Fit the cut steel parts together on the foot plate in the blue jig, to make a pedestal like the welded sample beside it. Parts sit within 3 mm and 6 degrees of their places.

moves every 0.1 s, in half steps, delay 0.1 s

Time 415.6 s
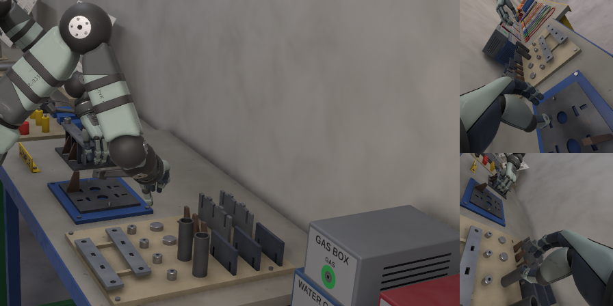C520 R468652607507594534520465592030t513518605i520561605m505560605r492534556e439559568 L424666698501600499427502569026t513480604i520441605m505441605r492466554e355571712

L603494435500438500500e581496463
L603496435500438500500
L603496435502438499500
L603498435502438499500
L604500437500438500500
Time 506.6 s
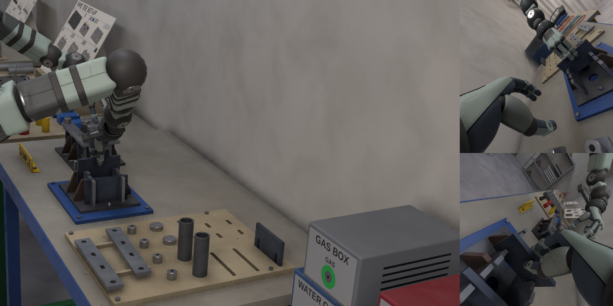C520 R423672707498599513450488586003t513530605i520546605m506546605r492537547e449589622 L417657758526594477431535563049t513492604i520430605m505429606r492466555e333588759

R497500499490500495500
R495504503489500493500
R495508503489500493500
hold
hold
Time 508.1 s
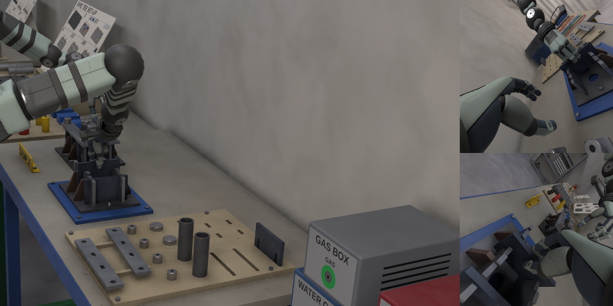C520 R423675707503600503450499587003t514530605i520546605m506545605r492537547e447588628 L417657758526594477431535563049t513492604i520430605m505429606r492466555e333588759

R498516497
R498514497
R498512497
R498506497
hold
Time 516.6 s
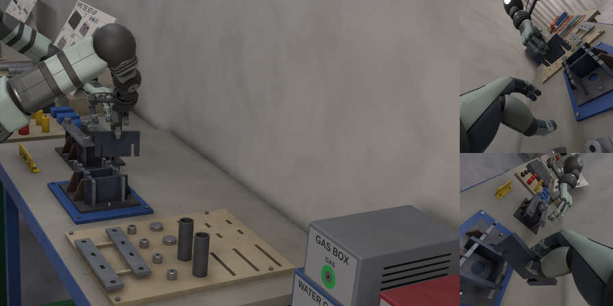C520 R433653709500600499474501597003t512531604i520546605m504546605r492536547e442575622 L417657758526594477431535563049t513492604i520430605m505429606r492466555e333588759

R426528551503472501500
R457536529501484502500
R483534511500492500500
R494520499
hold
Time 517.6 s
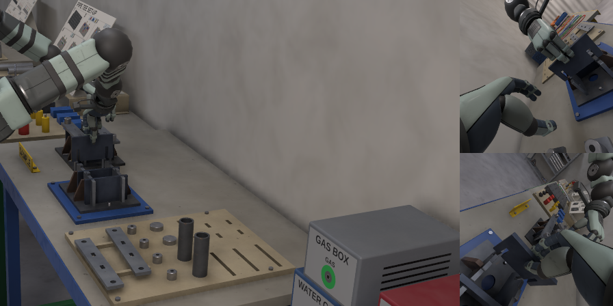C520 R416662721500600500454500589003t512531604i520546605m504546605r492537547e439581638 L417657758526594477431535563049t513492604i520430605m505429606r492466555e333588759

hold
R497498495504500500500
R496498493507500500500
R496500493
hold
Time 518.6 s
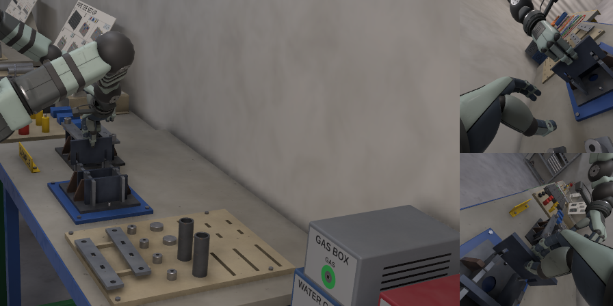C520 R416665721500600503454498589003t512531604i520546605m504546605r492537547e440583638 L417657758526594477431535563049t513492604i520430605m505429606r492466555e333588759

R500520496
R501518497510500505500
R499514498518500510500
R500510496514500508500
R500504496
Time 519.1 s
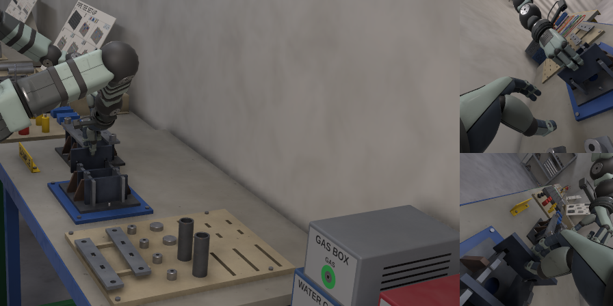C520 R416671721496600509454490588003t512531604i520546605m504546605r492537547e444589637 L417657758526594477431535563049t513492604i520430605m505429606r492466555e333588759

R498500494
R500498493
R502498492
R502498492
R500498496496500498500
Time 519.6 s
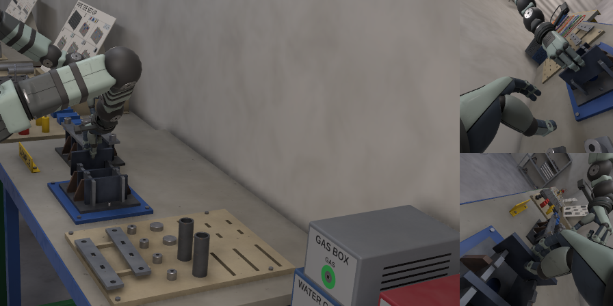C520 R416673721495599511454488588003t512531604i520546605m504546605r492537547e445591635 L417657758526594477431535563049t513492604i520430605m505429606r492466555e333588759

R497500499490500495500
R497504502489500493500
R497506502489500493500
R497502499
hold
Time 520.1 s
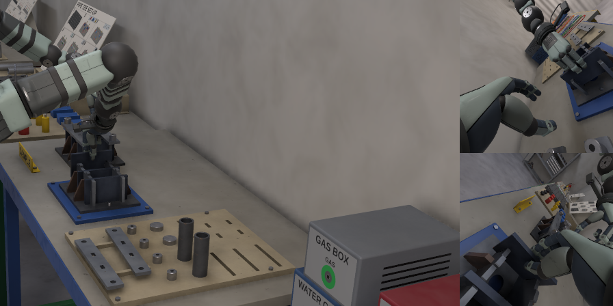C520 R416674721499600503454497589003t512531604i520546605m504546605r492537547e442589640 L417657758526594477431535563049t513492604i520430605m505429606r492466555e333588759

hold
hold
R499500498
R499504498t501517493i498490496
R500510496
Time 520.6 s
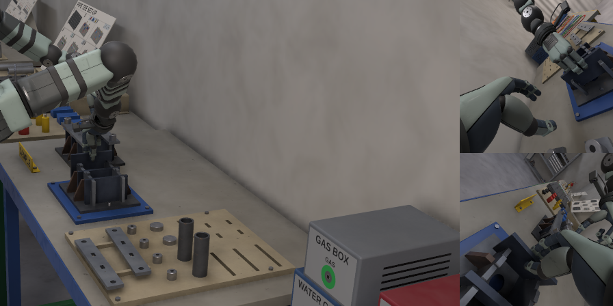C520 R416675721500600503454497589003t512531604i520546605m504546605r492537547e441589640 L417657758526594477431535563049t513492604i520430605m505429606r492466555e333588759

R500514496
R501516497
R499516498
R498512497
R500508496e504516502
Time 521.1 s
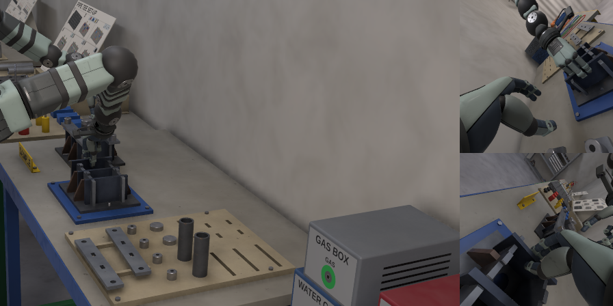C520 R416680721500600503454498589003t512530604i520546605m504546605r492537547e442592642 L417657758526594477431535563049t513492604i520430605m505429606r492466555e333588759

hold
R500498496
hold
hold
hold
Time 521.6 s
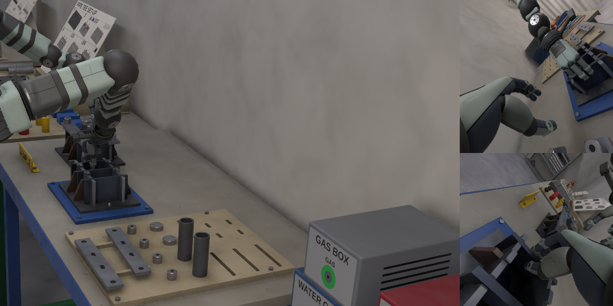C520 R416681721500600503454498589003t512531604i520546605m504546605r492537547e442594642 L417657758526594477431535563049t513492604i520430605m505429606r492466555e333588759

R498498497t500513496i498492497m500493497
Rt500505499i499497499m500498499
Rt500499500i500501500m500501500
hold
R501496497i500501500m500501500
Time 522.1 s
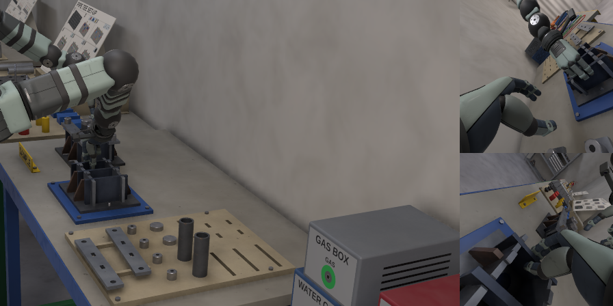C520 R416681721500600503454497589004t511530605i519546605m504546606r492537547e442594642 L417657758526594477431535563049t513492604i520430605m505429606r492466555e333588759

R501494497t500499500i500501500m500501500
R501478497t500497500i500503500m500503500
R498460497t501493500i500507500m500507500r500499502
R498442497t501491500i500510500m500510500r500499504
R500432496t501492500i500510500m501510500r500499504
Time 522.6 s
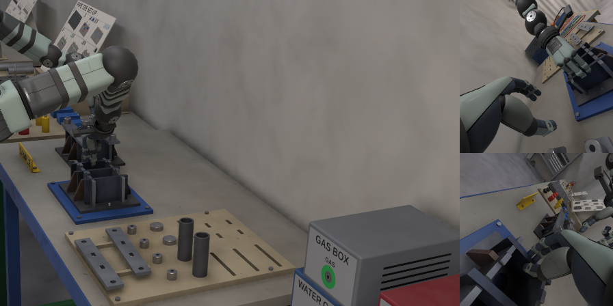C520 R416678721500600503454497589010t511527605i519549605m504549606r492537547e442591641 L417657758526594477431535563049t513492604i520430605m505429606r492466555e333588759

R500438496r500499505
R498452497r500499504
R501474497r500499504
hold
hold
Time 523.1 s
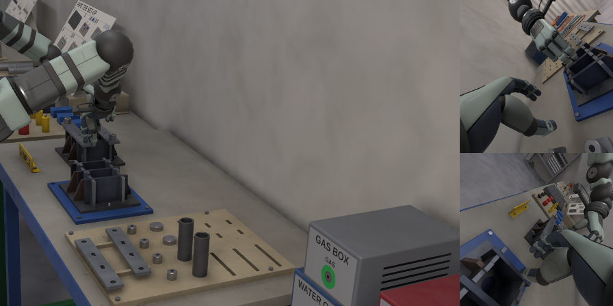C520 R416663721500600503454497589029t512518605i519560605m505560606r492534554e440582637 L417657758526594477431535563049t513492604i520430605m505429606r492466555e333588759

hold
B499501500
B494507500
B483517500
B472528500
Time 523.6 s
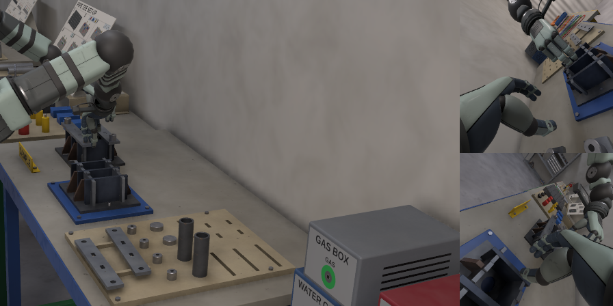C520 R416663721499600503454497589030t512518605i519560605m505560606r492534555e439582637 L417657758526594477431535563049t513492604i520430605m505429606r492466555e332588760

B465535501
R484494501 B463538501
B466535500
B473527500
B484516500
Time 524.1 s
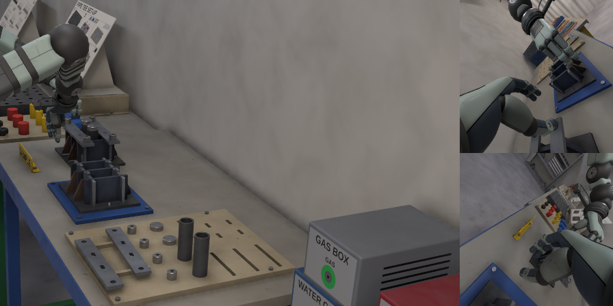C520 R388662725500600503453498588030t512518605i519560605m505560606r492534555e414582641 L389656762527594477431535563049t513492604i520430605m505429606r492466555e307588764

hold
hold
hold
hold
hold
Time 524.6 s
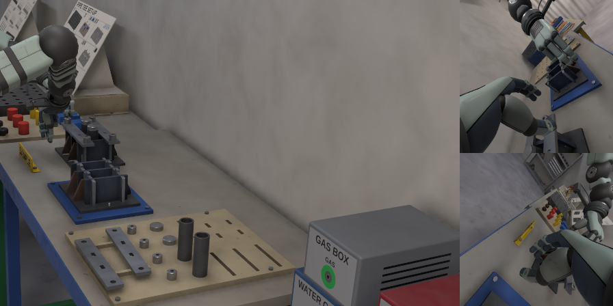C520 R386664726499600503454497589030t512518605i519560605m505560606r492534555e409582642 L387657762525594477431534563049t513492604i520430605m505429606r492466555e302588764

hold
hold
hold
hold
hold
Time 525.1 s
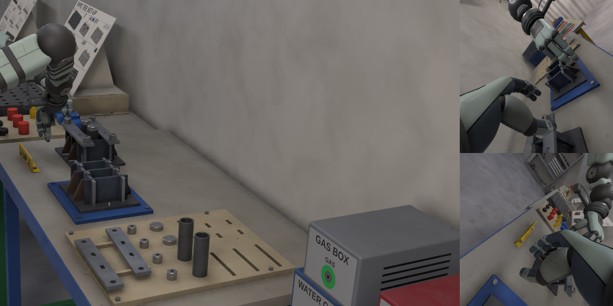C520 R384663726500600503454497589030t512518605i519560605m505560606r492534555e409582642 L385657763526594477431535563049t513492604i520430605m505429606r492466555e301588764

R507500477500508500500t500498500i500502500m500502500 L515490493
R516502454500516500500t500495500i500506500m500506500 L534482490
R531506429500524500500t500491500i500509500m500509500 L557476485
R542508410500532500500t500489500i500511500m500511500 L576470483
R547510395500538500500t500491500 L592468480
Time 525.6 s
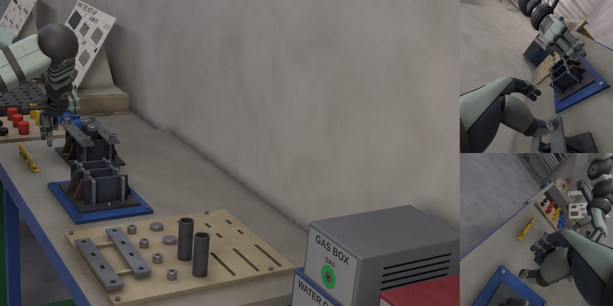C520 R388664718500600503464498593039t512514605i520565605m505565606r492534555e411581634 L393654762526594477431535563049t513492604i520430605m505429606r492466555e307589763

R549510386500540500500e521504395 L596474480
R551510385498542501500 L583500481
R551512385498542501500 L561526485
R549512386498542501500 L532536491
R549510386498542501500 L510532496
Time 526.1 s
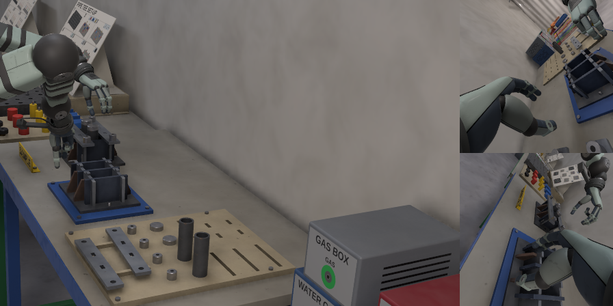C520 R402667688500600502501498600055t512505605i520573605m505573606r492534555e416581605 L416652758525594477431534563049t513492604i520429605m505429606r492466555e325598758

R549508386500542500500e477540377 L497518499
R551510385499542498500e468556374
R552510384497542499500e456572374
R551510385498542501500
R548510392498540501500
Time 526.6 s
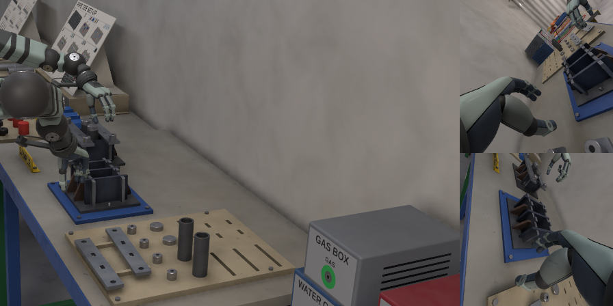C520 R416670657500600502540498592055t512505605i520573605m505573606r492534555e408594569 L417657757526594477431535563049t513492604i520429605m505429606r492466555e327602758

R546508400497538499500e439644430
R547510397497538499500e434630454
R548512389498542501500e426594461
R550518384498544501500e427552466
R549524386497542499500e433522469
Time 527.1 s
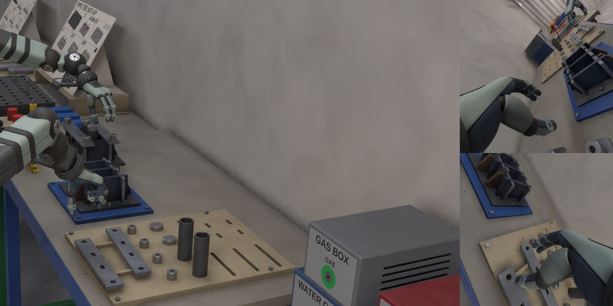C520 R429674629499600502570499571055t512505605i520573605m505573606r492534555e389630550 L417657757526594477431535563049t513492604i520429605m505429606r492466555e327602758

R543536400497536499500
R537546420497530499500
R523548450497520499500
R509542477
R500528493
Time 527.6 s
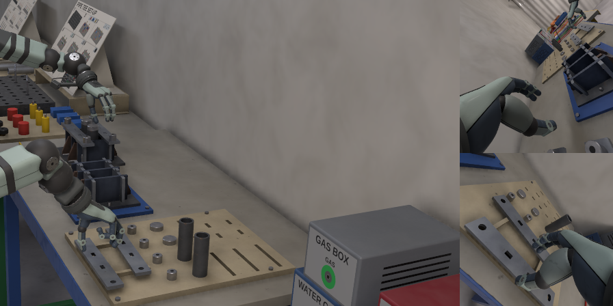C520 R439685606499600500588501547055t512505605i520573605m505573606r492534555e374637544 L417657757526594477431535563049t513492604i520429605m505429606r492466555e327603758

hold
hold
hold
hold
hold
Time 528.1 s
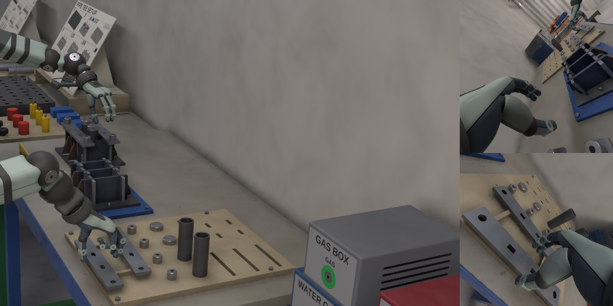C520 R439689604499600500588501547055t512505605i520573605m505573606r492534555e373638544 L417657757526594477431535563049t513492604i520429605m505429606r492466555e327602758

R498496504 L494498502
hold
R497498502
hold
hold
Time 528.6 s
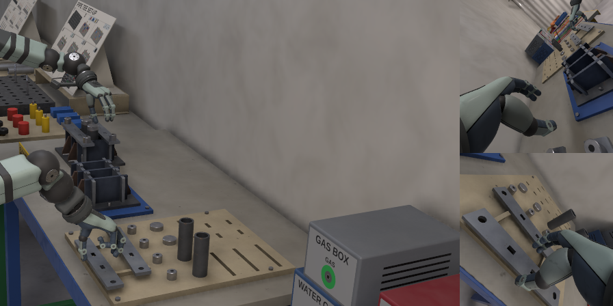C520 R439688605499600500588501547055t512505605i520573605m505573606r492534555e373638544 L417657758526594477431535563049t513492604i520429605m505429606r492466555e327602758

R496506500500502500500t500501500i500499500m500498500
R494516502t500504500i500496500m500495500
R494518502
R496514500t500504500i500496500m500495500
R497508499t500504500i500495500m500494500
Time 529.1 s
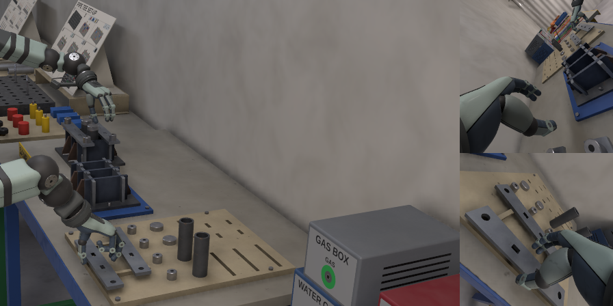C520 R439691605499600500589501546050t512508605i520570605m505570606r492534555e372639544 L417657758526594477431535563049t513492604i520429605m505429606r492466555e327602758

Rt500504500m500494500
Rt500504500i500495500m500494500
Rt500504500i500495500m500494500
Rt500504500i500495500m500494500
Rt500504500i500495500m500499499
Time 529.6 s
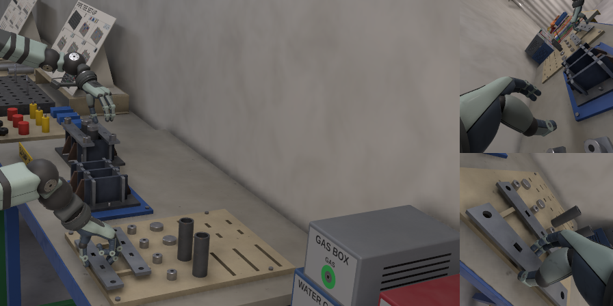C520 R439693605499600500589501546037t513513605i520564606m505562606r492534555e372639544 L417657758526594477431535563049t513492604i520429605m505429606r492466555e327602758

Rt500505500i500495500
Rt500501500i500499500m500498499
Rt501510498i500495499m500492498r500500499
Rt502519495i499490497m500488496r500500497
Rt502526492i499487496m500485495
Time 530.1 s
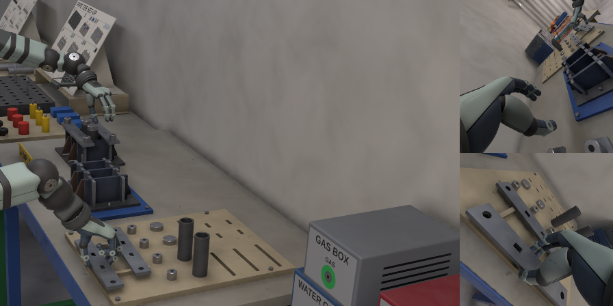C520 R439693605499600500589501546033t513515605i520561606m505561605r492534555e372639544 L417657758526594477431535563049t513492604i520429605m505429606r492466555e327602758

R497494502
R496474505t502526493i499487497r500500498
R497452514r500500498
R494434544502500499500t502526492m499486495r500500498
R492426578
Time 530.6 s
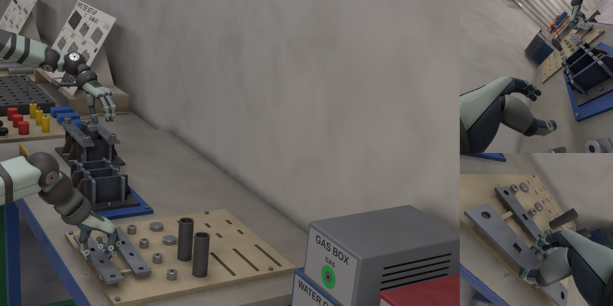C520 R439688606499600500589501546030t513516605i520559605m506559605r492534551e374637544 L417657757526594477431535563049t513492604i520429605m505429606r492466555e327602758

R493434606r500500498
R491450621
R489462625
R488470623r500501498
R487472626
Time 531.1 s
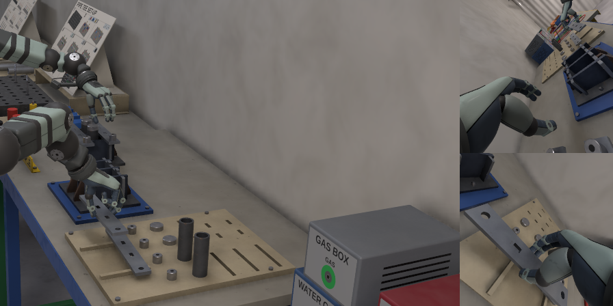C520 R438674634500600500589500546030t513516605i520559605m506559605r492534549e403610559 L417657758526594477431535563049t513492604i520429605m505429606r492466555e326602758

R488472631
R487470633
R486470632t503526492r499501499
R486470632
R487472629
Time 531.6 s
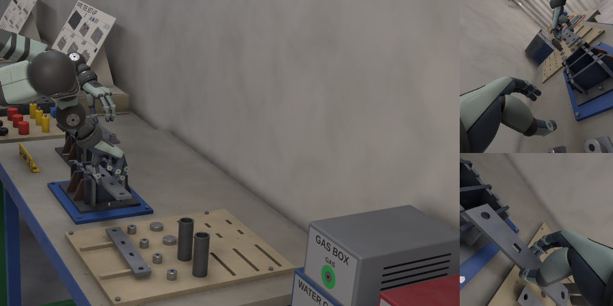C520 R436668669500600500589500546030t513516605i520559605m506559605r492535547e417585600 L417657758526594477431535563049t513492604i520429605m505429606r492466555e326602758

R487476629e488492628
R488484628
R490504615
R491522595
R495532560
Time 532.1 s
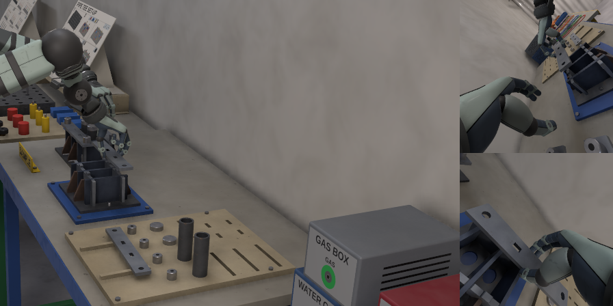C520 R433665703500600500589500546030t514516605i520559605m506559605r491536547e413583634 L417657758526594477431535563049t513492604i520429605m505429606r492466555e326602758

R499534524
R501522502
hold
hold
hold
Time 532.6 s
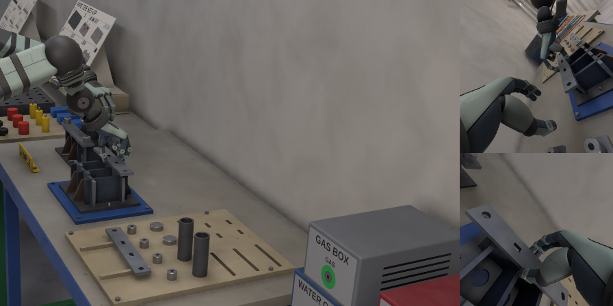C520 R433672712500600500589500546030t514516605i520559606m506559605r491536547e411588644 L417657758526594477431535563049t513492604i520429605m505429606r492466555e326602758

hold
hold
R500496496
R498496494
R498496494
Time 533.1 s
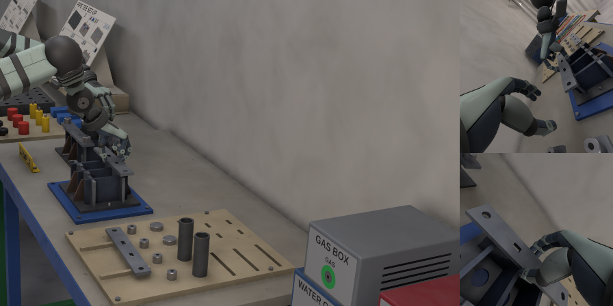C520 R433672712500600500589499546030t514516605i520559606m506559605r491536547e411588643 L417657758526594477431535563049t513492604i520429605m505429606r492466555e326602758

hold
hold
hold
hold
hold
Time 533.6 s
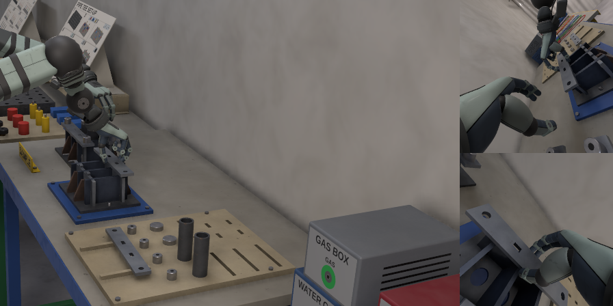C520 R433672712501600500589499546030t514516605i520559606m506559605r491536547e411588643 L417657758526594477431535563049t513492604i520429605m505429606r492466555e326602758

hold
R498498494501498502500
R500500493504496502500
hold
R500498496
